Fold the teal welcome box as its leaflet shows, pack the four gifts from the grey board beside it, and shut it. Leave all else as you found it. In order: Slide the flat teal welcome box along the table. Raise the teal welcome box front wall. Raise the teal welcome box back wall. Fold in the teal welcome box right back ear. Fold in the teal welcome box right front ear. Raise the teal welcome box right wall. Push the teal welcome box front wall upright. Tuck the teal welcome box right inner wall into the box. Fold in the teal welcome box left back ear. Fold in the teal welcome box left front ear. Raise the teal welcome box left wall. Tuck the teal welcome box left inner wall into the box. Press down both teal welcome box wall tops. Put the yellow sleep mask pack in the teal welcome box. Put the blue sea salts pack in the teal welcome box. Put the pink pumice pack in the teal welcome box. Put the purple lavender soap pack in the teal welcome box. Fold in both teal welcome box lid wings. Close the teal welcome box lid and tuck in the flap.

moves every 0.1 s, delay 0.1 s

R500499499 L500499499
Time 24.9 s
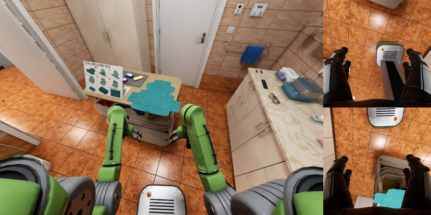C550 R532651312500600500400500503126t518426647i518574647m482574647r482426647e550616242 L449666322500600500600500497126t518574647i518426647m482426647r482574647e452623247 E502549

E490505
E468515
E445527
E436531
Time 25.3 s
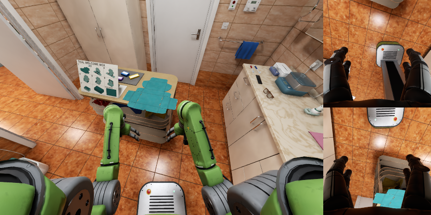C553 R523650315500600500400500493126t518426647i518574647m482574647r482426647e548615247 L439664316500600500600500507126t518574647i518426647m482426647r482574647e450621243 E496552

E450524
hold
hold
hold
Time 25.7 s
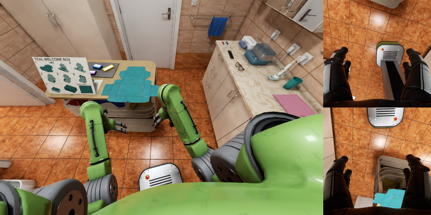C558 R508648318500600500403500476126t518426647i518574647m482574647r482426647e544613256 L425663306500600500597500524126t518574647i518426647m482426647r482574647e448620235 E486557

hold
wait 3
B504498502
B511495506
B520490512
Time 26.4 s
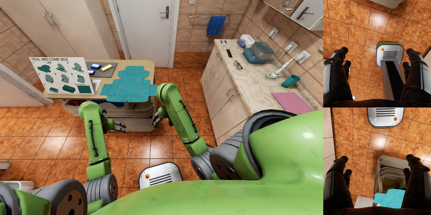C558 R508648319500600501403500475126t518426647i518574647m482574647r482426647e544613259 L425662306500600500597500524126t518574647i518426647m482426647r482574647e449620237 E486557

L501501503 B530486517
B539481522
B546478526
B551476530
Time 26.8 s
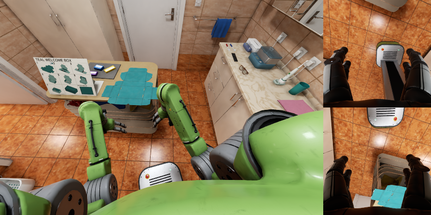C557 R508648319500600501403500475126t518426647i518574647m482574647r482426647e545613261 L425663306500600500597500524126t518574647i518426647m482426647r482574647e449620239 E486557

B556475532
B559473534
B560472535
B559473535
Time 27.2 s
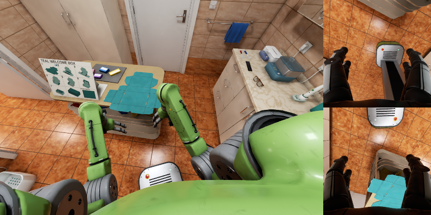C558 R508648319500600500403500475126t518426647i518574647m482574647r482426647e544613261 L425663306500600500597500524126t518574647i518426647m482426647r482574647e449620238 E486557

B557474533
R500500499 B554475531
B549477528
B542480524
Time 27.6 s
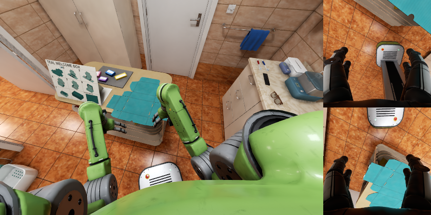C558 R507648318500600500403500475126t518426647i518574647m482574647r482426647e544613258 L425663305500600500597500524126t518574647i518426647m482426647r482574647e448620236 E486557

B534483520
B526487515
B517492510
B508496505
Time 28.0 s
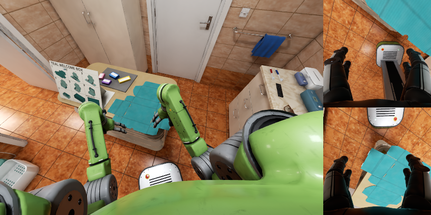C558 R508648317500600500403500475126t518426647i518574647m482574647r482426647e544613255 L425663304500600500597501524126t518574647i518426647m482426647r482574647e448619233 E486557

hold
hold
hold
hold
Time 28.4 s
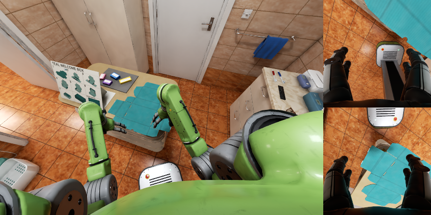C558 R508648318500600500403500475126t518426647i518574647m482574647r482426647e544613257 L425662305500600500597500524126t518574647i518426647m482426647r482574647e449620235 E486557

hold
hold
hold
hold
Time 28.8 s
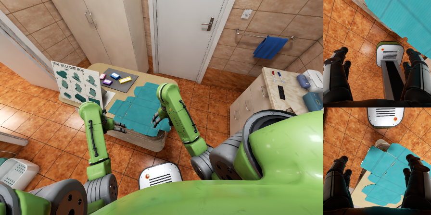C558 R508648318500600500403500475126t518426647i518574647m482574647r482426647e544613256 L425663305500600500597500524126t518574647i518426647m482426647r482574647e448620234 E486557

hold
R491507491500504500500t500505500i500495500m500495500r500505500 L501501522504500499500t500495500i500505500m500505500r500495500
R481516485500508500500t500510500i500490500m500490500r500510500 L502503547507501499500t500489500i500511500m500511500r500489500
R477520484500510500500t500512500i500489500m500489500r500511500 L502504559509501499500t500488500i500512500m500512500r500488500
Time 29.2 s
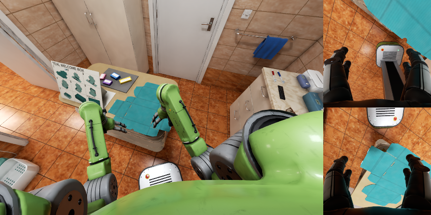C558 R505650317500600500402500479125t518429647i518571647m482571647r482429647e544617257 L425663312501600503597499524126t518571647i518429647m482429647r482571647e446621242 E486557

R477520484500510500500t500510500i500489500m500489500r500511500e500515498 L502505559509501498500t500490500i500511500m500511500r500489500e495503519
R477520482500510500500t500507500i500489500m500489500r500511500 L502504558510501498500t500493500i500511500m500511500r500489500
R478519481500510501500t500505500i500490500m500490500r500510500e500510498 L502503557510501498500t500495500i500510500m500510500r500490500
R478518481500510501500t500505500i500496500m500496500r500504500 L502502557510501499500t500495500i500504500m500504500r500496500
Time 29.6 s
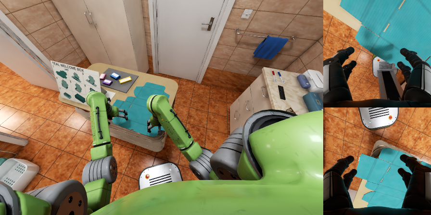C558 R495659309501600501400501494098t518442647i518556647m482556647r482444647e544623255 L426665337503599515597493522098t518558647i518444647m482444647r482556647e443620256 E486557

R478519481500510501500t500506500i500496500m500496500r500504500 L503503557510501499500t500494500i500503500m500503500r500497500
R477519482500510501500t500499500i500494500m500494500r500506500 L503503558511501499500t500501500i500507500m500507500r500493500
R477520483499509501500t500510501i500476499m500476499r500524499e497507501 L502504557511501498500t500490501i500524499m500524499r500476499
R477519482499509501500t500501500i500500499m500500499r500500499 L502504557511501498500t500499500i500501500m500501500r500499500
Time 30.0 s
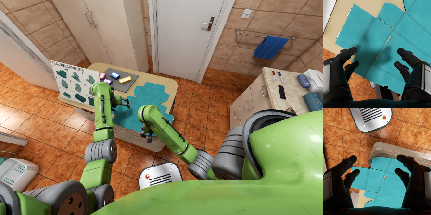C558 R485666302501600501400501509088t518446647i518549647m482549647r482451647e542627256 L427666362506596527597489519087t518554647i518451647m482451647r482549647e440617272 E486557

R480517483500509501500t500508500i500495500m500495500r500505500 L502503557511500499500t500498500i500494500m500494500r500506500
R488511489500506501500t500498499i500512500m500512500r500488500 L502504557511500499500t500502499
R496503495 L502503553510501499500
L502501533
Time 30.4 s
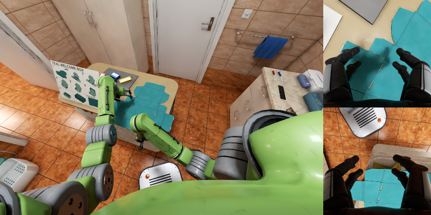C558 R479673296501600500402501519079t518451647i518546647m482546647r482454647e541630256 L428669386509592539597484517085t518551647i518450647m482450647r482550647e438610288 E486557

L501499511504500500500
hold
hold
L500498499
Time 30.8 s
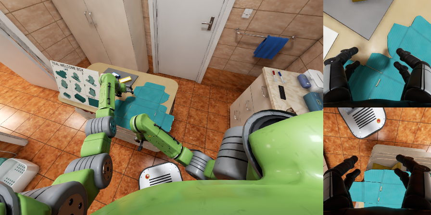C558 R479673296500600500402500519086t518449647i518551647m482551647r482449647e541630255 L428669392509590543597483515086t518551647i518449647m482449647r482551647e438610289 E486557

R500500500
hold
hold
hold
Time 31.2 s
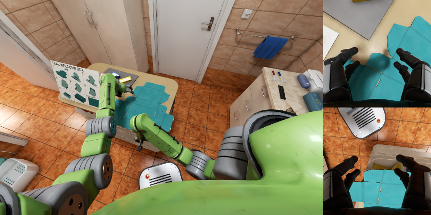C558 R478673296500600500402500519086t518449647i518551647m482551647r482449647e541630256 L428669392509590543597483515086t518551647i518449647m482449647r482551647e438610289 E486557

R505509502 L504508499
R509518505 L508517499500499500500
R510523506 L508520499
R508522505 L507517499
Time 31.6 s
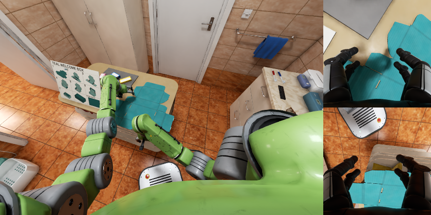C558 R481678298500600500402500519086t518449647i518551647m482551647r482449647e543633255 L430674392509590543597483516086t518551647i518449647m482449647r482551647e439611290 E486557

R504521503 L504515498
R502519501501500500500 L503512497
R502512502 L503506495
R503504504 L504504491
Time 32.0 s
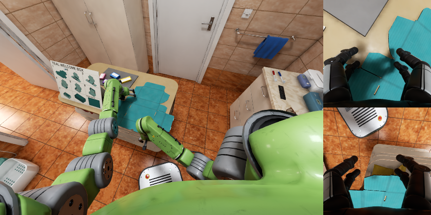C558 R482686299500600500402500519086t518449647i518551647m482551647r482449647e544636254 L431679392509590543597483516086t518551647i518449647m482449647r482551647e440613289 E486557

R507500504500499500500 L504504489
R512500501500498500500 L503504489499500499500
R519500501500498500500 L503504486
R526499502501497500500 L504504482498500499500
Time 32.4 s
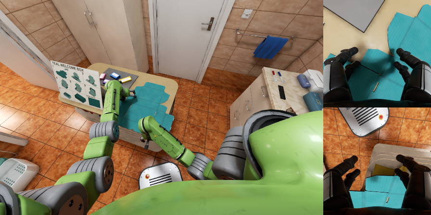C558 R486687301500600500401500517086t518449647i518551647m482551647r482449647e546635253 L432679389508590543597484516086t518551647i518449647m482449647r482551647e441616285 E486557

R537499504501495500500 L507504476
R546500507501494500500 L510504471498500498500
R551500511501494499500 L513504468497500498500m500499500
R551500514502494499500 L514504469496500498500
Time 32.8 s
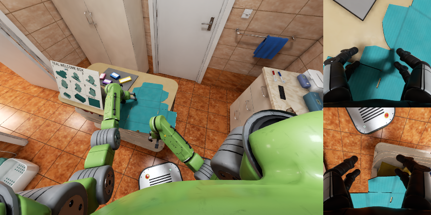C558 R502687303499600501400499510086t518449647i518551647m482551647r482449647e553634244 L435679379508591541597484516086t518551647i518449647m482450647r482551647e443621276 E486557

R550500518502494499500 L516504471
R549501521502494499500 L517504472497501498500
R548500524503494498500 L519504473497501498500
R547500526503493498500 L521504474497500498500
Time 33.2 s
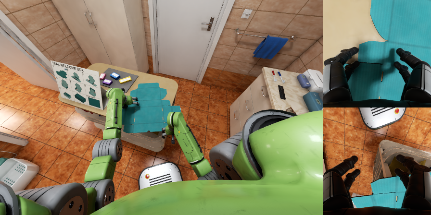C558 R523687312499600503400499501086t518449647i518551647m482551647r482449647e551633239 L442679368509592538597484516086t518551647i518449647m482448646r482551647e446624267 E486557

R545500530503493499500 L522504475497500498500m500500501
R500500499500500500500 L500500499500500500500
Lm500501501
L493500506
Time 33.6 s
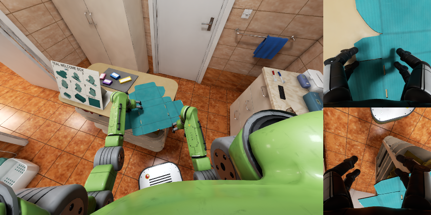C558 R531687316498600504400498496086t518449647i518551647m482551647r482449647e549633239 L445679364509593537597485516086t518551647i518449647m482448647r482551647e446624265 E486557

R499499500
hold
hold
R501500500497500500500 L499500499500500499500
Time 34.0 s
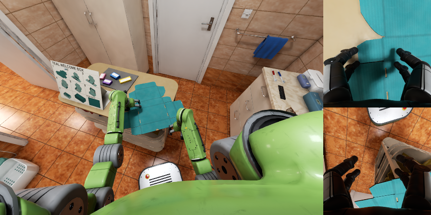C558 R531687316499600504400499497086t518449647i518551647m482551647r482449647e550633239 L445679364509593537597484516086t518551647i518449647m482449647r482551647e447624265 E486557

R501499502492500499500 L496500499
R501497504488500499500 L495501499499500498500
R501497504487499499500 L497502499
R501498504487499499500 L498504499
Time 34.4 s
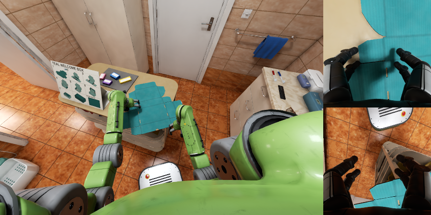C558 R531686317500600492400500497086t518449647i518551647m482551647r482449647e547631249 L444679365511593536597482516086t518551647i518449647m482451647r482551647e446624266 E486557

R501498503487500499500 L499505499m500497500
R501498502490500499500 L500506499m500496500
Lm500495500
R500499501499500500500 L500505499m500494500
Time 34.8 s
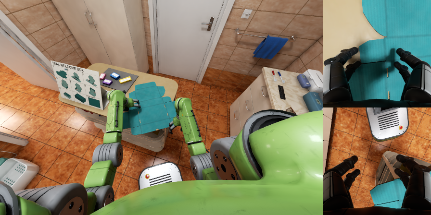C558 R531686318501597476400500496086t518449647i518551647m482551647r482449647e545628257 L443679365510593536597483517086t518551647i518449647m482452646r482551647e446624266 E486557

hold
Lm500494501
R500500501 L501504497m500493501
R500500505 L504502495
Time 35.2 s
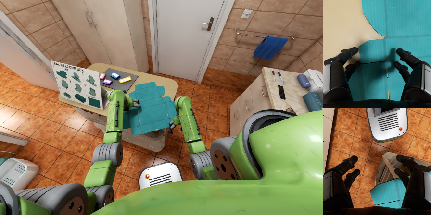C558 R531686318501597476400500496086t518449647i518551647m482551647r482449647e545628258 L443679365510593536597483517086t518551647i518449647m482451646r482551647e446624266 E486557

R506500509502499500500 L508502492m500493501
R514500511504497500500 L510503489
R523500516506496500500 L514503485499500499500m500497500
R529500522508496501500 L519504481498500498500
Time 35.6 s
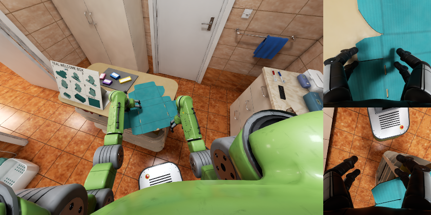C558 R536686322501598479400500493086t518449647i518551647m482551647r482449647e545629259 L447679362510593536597483516086t518551647i518449647m482444647r482551647e448625262 E486557

R533500528509495501500 L523504481497500498500m500502500
R534500532510494500500 L526504481497501498500m500505501
R534501535510494500500 L527503483m500507501
R532501537511494501500 L528503484498500498500m500508501
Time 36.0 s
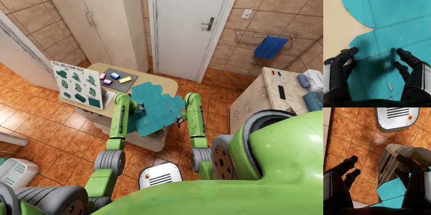C558 R549687335501600492401500486086t518449647i518551647m482551647r482449647e547631265 L456679355510594533597484516086t518551647i518449647m482442646r482551647e450625257 E486557

R529501538511494502500 L529503486497500498500m500509501
R527501540510494501500 L529503487m500509501
R524500542510494501500 L530503489498500498500m500508501
R522500543511494502500 L530503490498500498500m500507501
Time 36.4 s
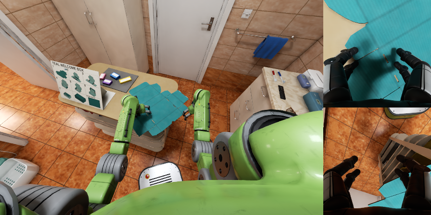C558 R562687352498600505403500477086t518449647i518551647m482551647r482449647e550631275 L468680349511595530597484516086t518551647i518449647m482448646r482551647e453625254 E486557

R519501545511494502500 L531502492498500498500
R517501546511494502500 L531502494498500498500m500504501
R513500547511494503500 L531502496498501498500
R511500548511494503500 L531502498498501498500
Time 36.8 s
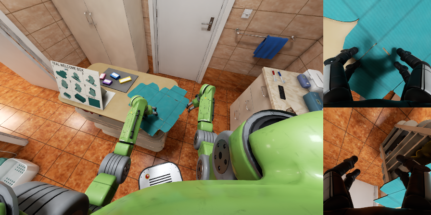C558 R569688372493598519405500468086t518449647i518551647m482551647r482449647e555630287 L480680347511596527597484516086t518551647i518449647m482451647r482551647e457624255 E486557

R508500543509495503500 L528502499498500498500m500502501
R505500535508496502500 L523502500498500498500
R502500525506497502500 L517502500m500501501
R499499516504498501500 L512502500
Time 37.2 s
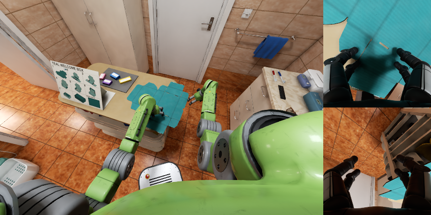C558 R573689389488595529408500461086t518449647i518551647m482551647r482449647e559626297 L491680347512596524597484516086t518551647i518449647m482450647r482551647e460622258 E486557

R498498509503499501500 L507502499500500498500
R498499503
Lm500504500
hold
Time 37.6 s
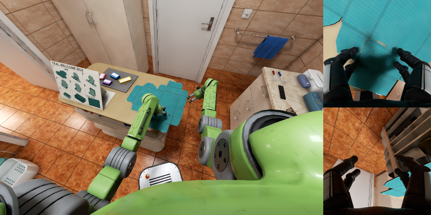C558 R572689393486594531408500460086t518449647i518551647m482551647r482449647e560626299 L493680347513596523597483516086t518551647i518449647m482448647r482551647e461622259 E486557

Lm500505500
hold
hold
R499498498
hold
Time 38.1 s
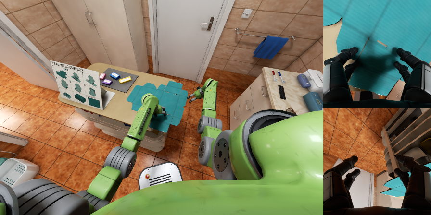C558 R572688393486594532408500460086t518449647i518551647m482551647r482449647e559626299 L493680347513596523597483516086t518551647i518449647m482449646r482551647e461622259 E486557

hold
Lm500504501
hold
R500495499 L500499498
R503479498 L497486499
R503464496500499500500 L493474499500499499500t500504500i500496500m500500501r500504500
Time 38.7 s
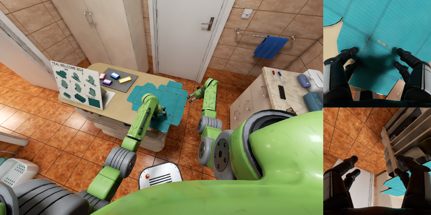C558 R573685392486594531408500460086t518449647i518551647m482551647r482449647e559625298 L493678347513596523597483516086t518551647i518449647m482452647r482551647e460622259 E486557

R496460491500497499500 L484474497497497501500t500509500i500491500m500490500r500509500
R485467483500493498500t500506500i500497500m500497500r500503500 L477484493493495503500t500512500i500488500m500486500r500512500
R468478474500488496500t500512500i500492500m500492500r500508500 L472491492492493504500m500488499
R454488467500483495500t500513500i500489500m500489500r500511500 L470494492491493504500t500504500
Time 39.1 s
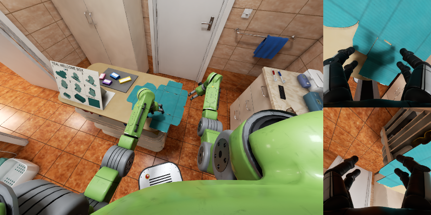C558 R567672386486594531413503452078t518455647i518548647m482548647r482451647e556626293 L484670345509598517596487524108t518562647i518438647m482440647r482562647e458617260 E486557

R448493463500481494500t500508500i500488500m500488500r500512500 L470495492491493504500
R447493462500481494500i500488500m500488500r500512500 L470495493491493504500
R447494462500481494500t500504500i500495500m500495500r500505500 L470495492491493504500
R447494462500481495500t500504500i500495500m500495500r500505500 L473496493492494504500
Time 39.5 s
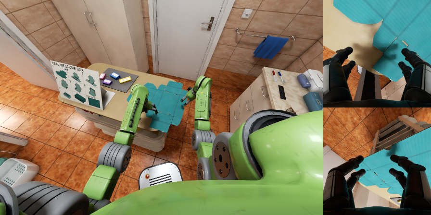C558 R546669371487595528429511430056t518463647i518535647m482535647r482465647e548630279 L472669342502600504594496535110t518563647i518437647m482437647r482563647e457613263 E486557

R448494462500481495500t500505499i500493499m500493499r500507499 L484497495
R448493462500480494500t500513497i500480495m500480495r500520495
R447493462500480494500t500504499i500494499m500494499r500506499 L500499499500499500500
R448494461500481494500t500498501i500505501m500505501r500495501 L501500499
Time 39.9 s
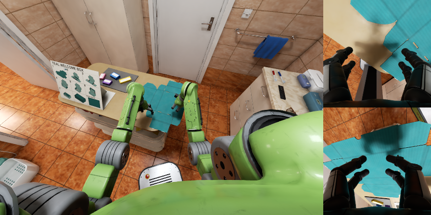C558 R524666355488596526452517414032t518474645i518522644m482522644r482478644e544631267 L468668341500600500592499538110t518563647i518437647m482437647r482563647e456612264 E486557

R452495460500481494500 L500500499500500500500
R458495459501480495500t500496501
R471498455503477495500
R485500450506474494500
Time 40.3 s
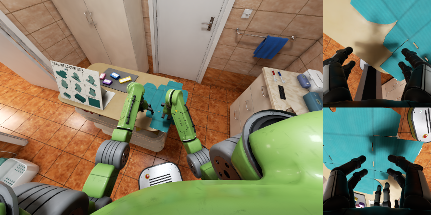C558 R508665338490596526481523405049t518467647i518532647m482532647r482468647e545630256 L468668341500600500592499538110t518563647i518437647m482437647r482563647e456612264 E486557

R498503445507472494500
R505504448507474495500
R505503468504484498500
R502501488
